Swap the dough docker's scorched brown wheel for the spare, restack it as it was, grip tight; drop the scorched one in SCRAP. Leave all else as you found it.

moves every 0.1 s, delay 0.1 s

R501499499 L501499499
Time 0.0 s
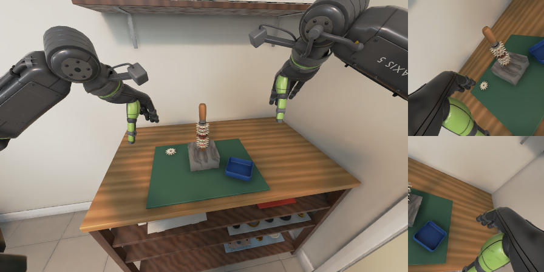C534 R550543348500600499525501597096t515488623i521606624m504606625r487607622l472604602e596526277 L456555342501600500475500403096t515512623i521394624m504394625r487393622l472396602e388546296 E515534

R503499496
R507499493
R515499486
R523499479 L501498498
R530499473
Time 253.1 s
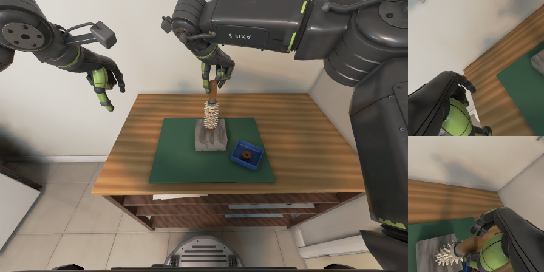C549 R507566363500600500567500574037t515520625i524573625m506572625r490542558l478541552e557516306 L439558337500600500501500400047t515496623i515411624m506456574r490459566l478461560e378539276 E500549

Rt500501500r500500504
Rt500501500r500500504l501499503
R502502498t500504500i499498500m500498500r500500503l500499504
R501506497t501516497i499492499m500493498r500500501l500500502
R501506497t500510500i500489500m500490500r500500501l500500502
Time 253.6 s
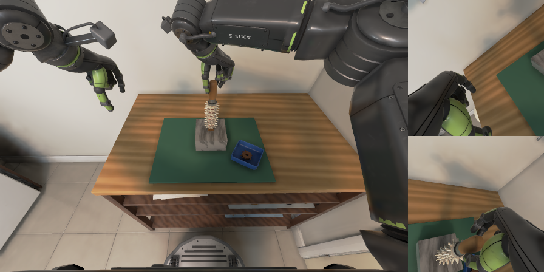C549 R507567363500600500567500574037t515521624i524573625m506573625r490540565l479539558e558517306 L439558337500600500501500400047t515496623i515411624m506456574r490459566l478461560e379539276 E500549

Rt500500501i500489500m500489500
Rt500507498i499497499m500499499r500500499l501500500
Rt503525491i498494497m499496497r500500497l501500497
Rt504537483i498488494m499491494
Rt504532486i498485494m499488494r500500497l501500497
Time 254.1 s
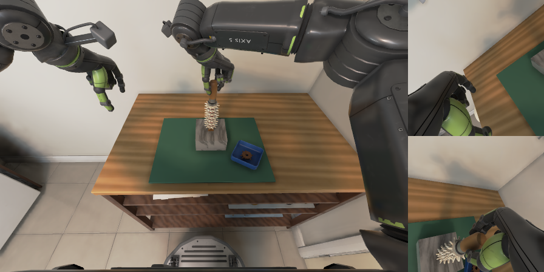C549 R507568363500600500567500574022t515529624i524567625m506566624r490540564l479539558e558517306 L439558337500600500501500400047t515496623i515411624m506456574r490459566l478461560e379539276 E500549

R501499499500503500500t504532486i497480494m500484494r500500497l501500497
R501499499500510500500i497480494
R501499499500515500500r500500497l500500498
R501500499500517500500l500500498
R501500499500517501500
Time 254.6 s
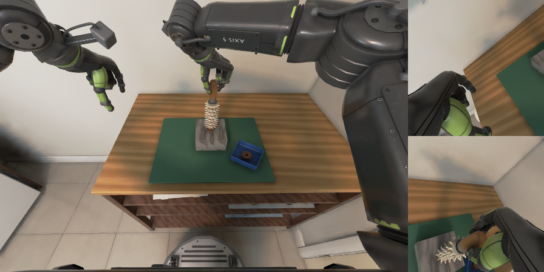C549 R507569363500600500576500565020t515531623i524567625m506565624r490540560l479539554e554518307 L439558337500600500501500400047t515496623i515411624m506456574r490459566l478461560e379539276 E500549

R501499499500517501500r500501498l500501498
R501499499500517500500
R501499499500516500500e483512503
R502500499500512500500t505533485r499501499l500501499
R502500498500506500500
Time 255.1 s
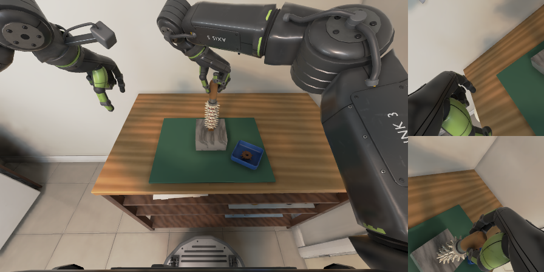C549 R507568363500600500593500538020t515531623i524566625m506565625r491541557l479540552e545521307 L439558337500600500501500400047t515496623i515411624m506456574r490459566l478461560e379538276 E500549

hold
Rr500502499l500501500
hold
Rt502518494i499490497m500492497r500501500
Rt500501500i500499500m500499500r500499500l500499500
Rt500498500i500502500m500502500
Rt500497500i499504500m500504500r500499500
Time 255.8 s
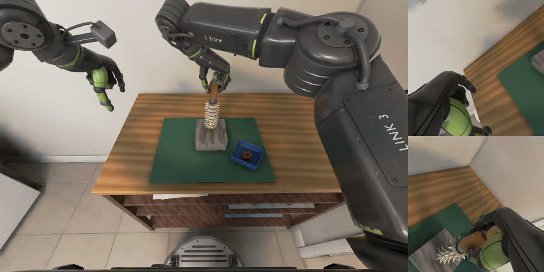C549 R507568362500600500595500533023t515529624i524567625m506566625r490542556l478541551e544522308 L439558337500600500501500400047t515496623i515411624m506456574r490459566l478461560e379538276 E500549

Rt500493500i499507500m500507500r500499502l501500501
Rt500492500m500507500r500499506l501498503
R501498499t500495500i500502500m500503500l501499505
Rt500498501l500499503
R501498499500493501500m500499501r500500502l500500502
